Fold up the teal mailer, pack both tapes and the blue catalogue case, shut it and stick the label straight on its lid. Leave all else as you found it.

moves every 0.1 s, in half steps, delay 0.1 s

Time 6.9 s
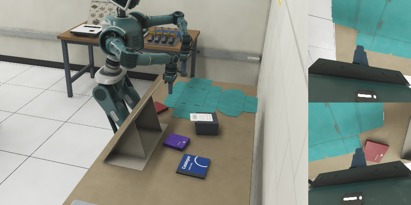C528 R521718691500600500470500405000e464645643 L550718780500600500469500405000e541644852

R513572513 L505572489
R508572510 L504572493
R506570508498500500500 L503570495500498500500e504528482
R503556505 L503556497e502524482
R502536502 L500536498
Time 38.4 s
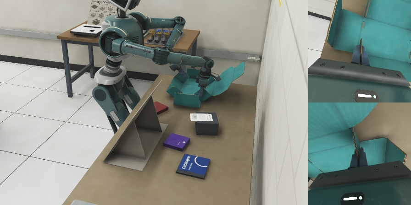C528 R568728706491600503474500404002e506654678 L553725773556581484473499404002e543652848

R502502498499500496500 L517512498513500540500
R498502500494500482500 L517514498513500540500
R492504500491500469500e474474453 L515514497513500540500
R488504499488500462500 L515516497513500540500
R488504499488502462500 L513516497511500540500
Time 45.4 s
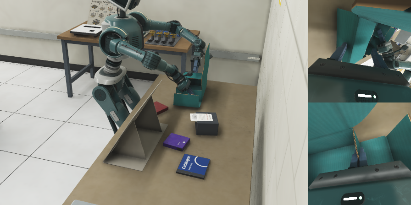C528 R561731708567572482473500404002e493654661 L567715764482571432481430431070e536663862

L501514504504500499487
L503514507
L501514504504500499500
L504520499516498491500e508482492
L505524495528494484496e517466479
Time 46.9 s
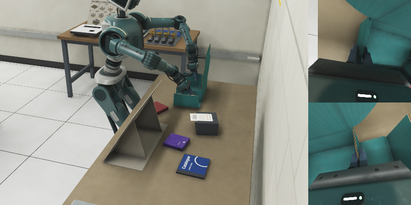C528 R561731708566572482473500404002e493654661 L571729767524596487473493404016e544650844

L520520511528500469500
L520512511527500471500
L520510511524500475495
L519510508519500480500
L513510505513500487500
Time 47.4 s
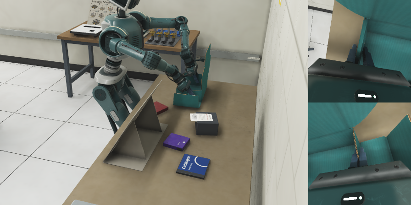C528 R561731708567572481472500404002e493654661 L574731768546589505473519406020e546649833

hold
hold
hold
hold
L509528506505498495508
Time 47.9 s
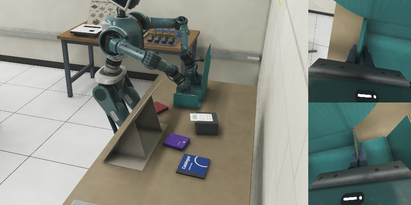C528 R561731708567572481472500404002e493654661 L575731768548588506473521406020e546649831

L508544508e501522480
L504550509e501522480
L502550509506496499504
L500546508
L500548508508496500510
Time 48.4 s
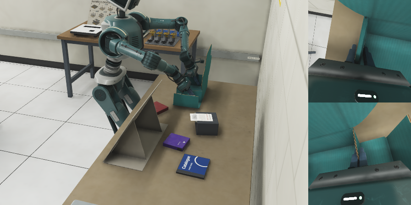C528 R561732708566573481472500404002e493655661 L576733768549587505473521406022e546650831

L500550508
L502548509
L503542507
L503538507503498495500
L503526505
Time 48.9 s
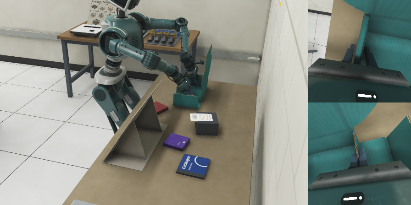C528 R561732708566572481472500404002e493655661 L576735768547588507473523406032e546651829

L503512505
L503510505
hold
hold
hold
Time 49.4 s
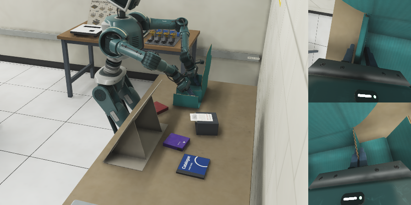C528 R561731708567572481472500404002e493655661 L576734768549587508473524407032e546650829

R503510503496498489520
hold
hold
hold
R498512500500500498540
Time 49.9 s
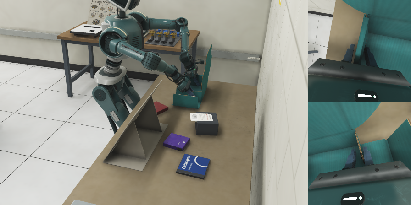C528 R562731708569570481473500404022e493655661 L576734768549587508474524407032e546650829

R491494502506498512540
R485470505511498523540
R486448507516496528540
R484444507517496533540
R483442502517496535540
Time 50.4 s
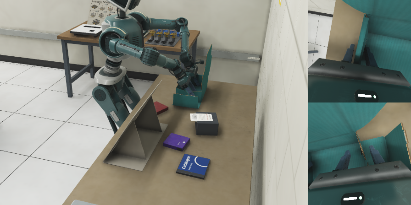C528 R558724709556582488475504403063e491648658 L576734768549587508474524407032e546650829

R484442500517498535540
R482446490519498535534
R478454479519496535500
R471470465519496535500
R467490456517496535500
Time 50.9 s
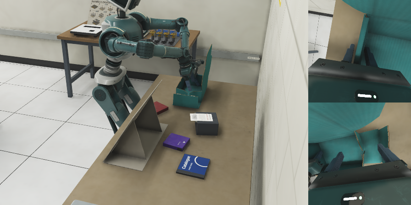C528 R553710706529596503475511404108e485637655 L576734768549587509474524407032e546650829

R466508451517496535500
R470520454517496533500e486514489
R482536473514498522500
R495548497510500509500
R504550519508500500500
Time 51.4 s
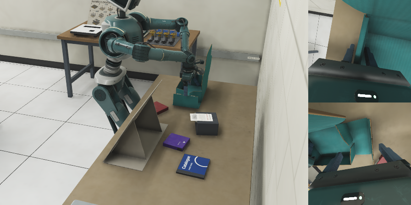C528 R546714696505598517474518405110e480640651 L576734768549587509474524407032e546650829

R510546529
R509552525507500497500
R506562512511500496500
R502564500518500494500
R500556498520500494500
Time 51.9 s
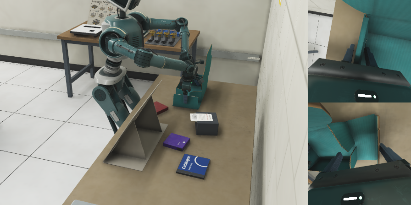C528 R547728701507597525475526407110e482648652 L576734768549587509474524407032e546650829

R500534498513502495500
hold
hold
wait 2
R502502500
R504502501502498502500
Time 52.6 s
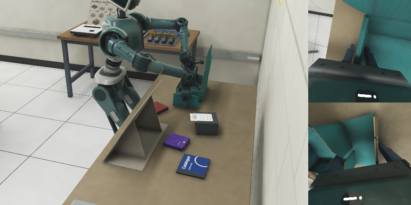C528 R547734700510594533475534409110e480654650 L576734768549587509474524407032e546650829

hold
R502502500500500500500
hold
hold
R504502511
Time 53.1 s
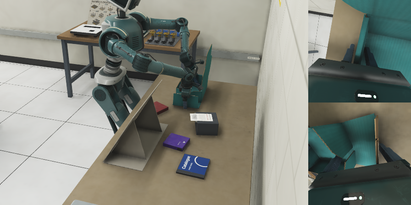C528 R548734700509594533475534409110e480654651 L576734768549587509474524407032e546650829

R506500520
R506488520504500499500
R506474518511500498500e497490497
R506462518515498495500
R507456522520498494500
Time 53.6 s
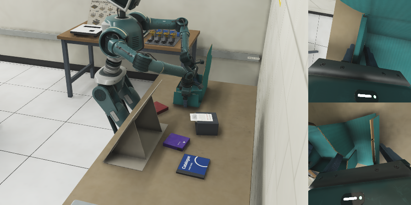C528 R548731703510593534475536410110e481653651 L576734769549587508474524407033e546650829

R508454528522498495500
R509458533522500495500
R509462533522500495500
R509466531522500495500
R509468531522498493500
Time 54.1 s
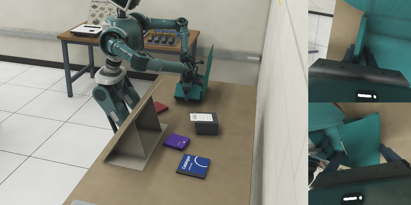C528 R550720708514586548477550417110e478652649 L576734769549587508474524407033e546650830

R509472531522498493488
R507482524520500494500
R506490520519500496479
R506498518517500496500
R507504516515500495484
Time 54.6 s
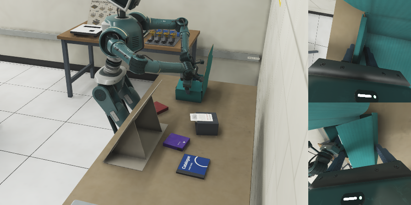C528 R551714715517576563480565427090e476655648 L576734769549587508474524407033e546650829

R503510507
R500512498502500500487
R499512494498500502500
R499512494498500502487
R498512491498500502500
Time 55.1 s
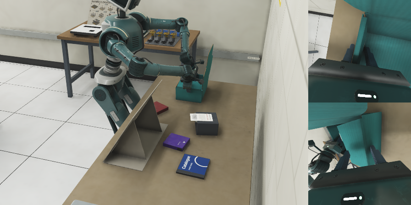C528 R552716716519572567481570431063e475658648 L576734769549587508474524407033e546650829

R500514492494500501500
R503520497482504500500
R508522502469508499496e524464510
R510526502461508499500
R511528498459508499490
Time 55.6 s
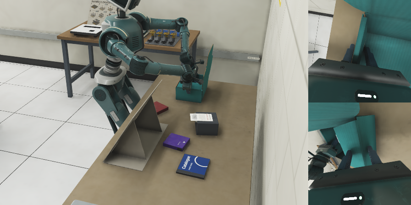C528 R552720715520580557479560423048e477655649 L576734769549587508474524407033e546650829

R508530494459506499490
R506530491459506499490
R505530489459506499500
R505530487460504497490
R506528483458504496493
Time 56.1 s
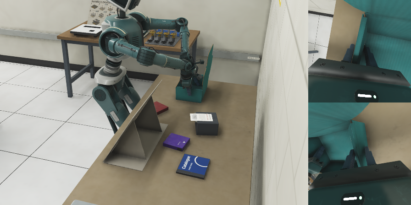C528 R554727713524594523475529408030e487646655 L576734769549587508474524407033e546650829

R507530479458504496490
R509528479459502493493
R511518480460502489500
R512514482461500489500e535490543
R512510482463500491500
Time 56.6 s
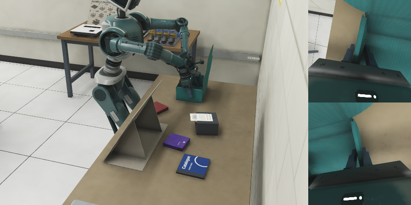C528 R555731711531594489474498403018e497642665 L576734768549587509474524407032e546650829

R511510486467498492495
R509508490473498492500
R506508493482500496492
R505510495490502498504
R503510497
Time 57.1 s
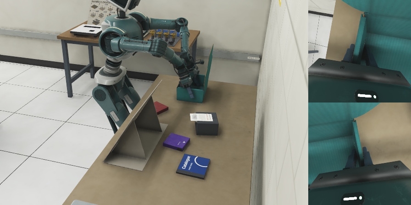C528 R557731708538588471475479405020e502641672 L576734768549587509474524407032e546651829

R503510497492502500500
hold
hold
R502512498494502501509
R501526496
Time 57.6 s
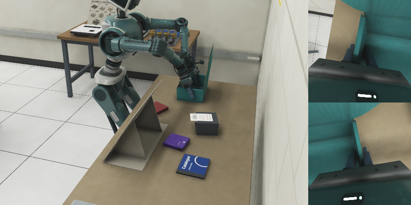C528 R557731708538587470475478406020e502641673 L576734768549587509474524407032e546651829

R501542496496502501506e505536503
R499550496e504546501
R498552498497502503500e505546503
R497548497
R497548497495502505510
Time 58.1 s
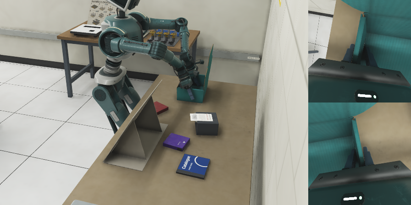C528 R558734708540587470475479406023e502645672 L576734768550586509474524406032e546651829

R497550497
R499546496494502501500
hold
R499540496
R501526496
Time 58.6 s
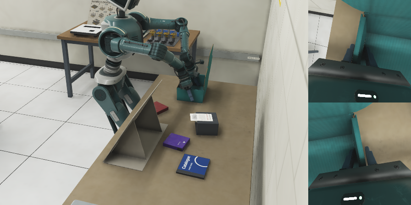C528 R557735708537587469475477406033e502646672 L576734768550586509474524406032e546651829

R501512496
R501510496
hold
R500512498
hold
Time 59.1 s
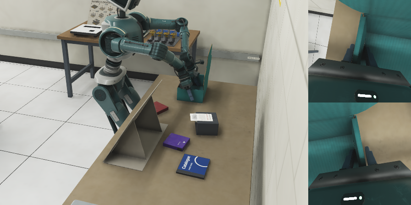C528 R557735708538587468475476406033e502646672 L576734768549587509474524406032e546650829

R498508500498502500509 L499508504500500500510
R491482504 L491480504
R481446512 L479446503
R474410517 L471410502e497442522
R467398519500500498500 L464398504498500500540e494436519
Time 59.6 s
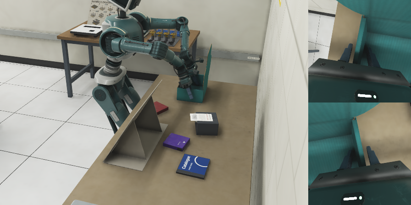C528 R556730709537587467474476407042e502643672 L574729769549587509474524406042e546648831

R454410522 L459408517496494507540
R440428529 L454424532493488515540
R428444535 L448438546490486518540
R419452539 L444446555491486521540
R413460539 L445452561491484521532e474476578
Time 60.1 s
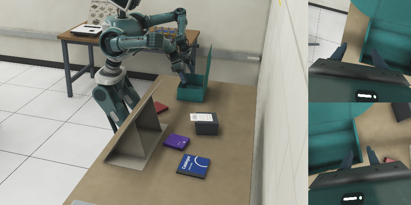C528 R542708715538586467474476406042e497630669 L563707774542591507478517404078e543635842

R411466541 L444456565491484521500e468478579
R408470543 L441458569493484521500
R412472541 L441460571493484521500
R445482526 L440460572493484521500
R479496510 L440462572493484521500
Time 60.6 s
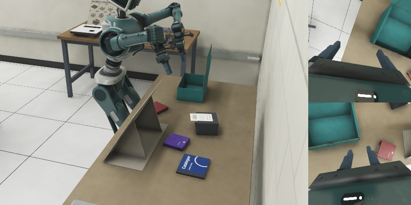C528 R519699725538586467474476406042e498623674 L548695791525597504490507401110e534630863

R498502502 L440462572495484521500
R500502500 L440462572495484521500
L440462572497484522500
L443464569497484522500
L463478545
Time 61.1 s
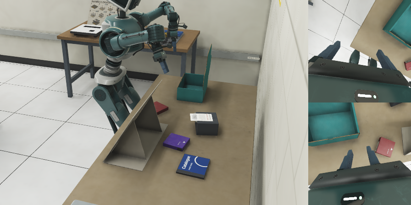C528 R517698727538586467474476407042e499622675 L532685810507600501503500400110e518634884

hold
L500500502502500502500
hold
hold
hold
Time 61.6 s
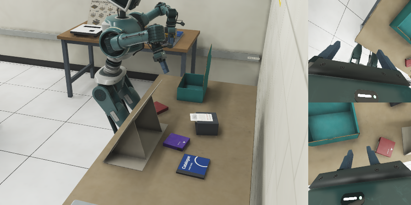C528 R517698726538586467474476407042e499622675 L527682816500600500507500400110e512636889

R500500502
Re499492504
hold
R498500500
R498500500
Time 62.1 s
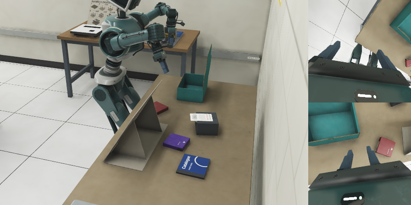C528 R517698727538586467474476407042e499621675 L527682816500600500507500400110e512636889

hold
B500498499
B500495496
B501490492
B501484488
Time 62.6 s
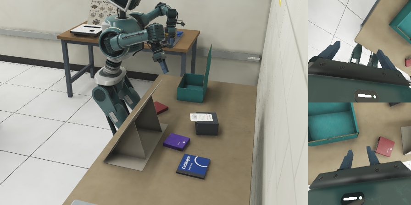C528 R516698725538586467473476407042e498621675 L527682814500600500507500400110e513636888

B502478484
B502473480
B503469476
B503466474
B503464473
